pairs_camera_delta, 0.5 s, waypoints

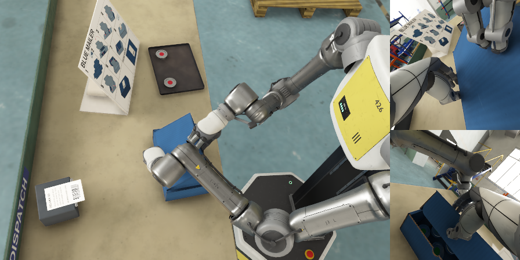R 9 68 1132, -40 67 62, -68 24 -70, 53, tips 13 17 134, 26 86 135, 7 85 135, -11 43 71. L -131 133 1171, -11 53 84, 42 79 -44, 18, tips 16 -34 134, 26 -68 136, 7 -68 135, -11 -43 72. Base. Camera 1141, 11 -53 -84

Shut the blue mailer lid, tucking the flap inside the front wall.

R: position x=+9 y=+16 z=+34 rotation rx=-4.6 ry=-5.6 rz=+2.6 grip=-3 thumb thumb_x=+1 thumb_y=+2 thumb_z=+0 index index_x=-1 index_y=+0 index_z=+0 middle middle_x=+0 middle_y=+0 middle_z=+0 ring ring_x=+0 ring_y=+1 ring_z=-1 | L: position x=+0 y=+0 z=+0 rotation rx=+0.0 ry=+0.0 rz=+0.3 grip=-1 thumb thumb_x=+0 thumb_y=+0 thumb_z=+0 index index_x=+0 index_y=+0 index_z=+0 middle middle_x=+0 middle_y=+1 middle_z=+0 ring ring_x=+0 ring_y=+0 ring_z=+0 | base forward=+0 left=+0 turn_left=+0.0
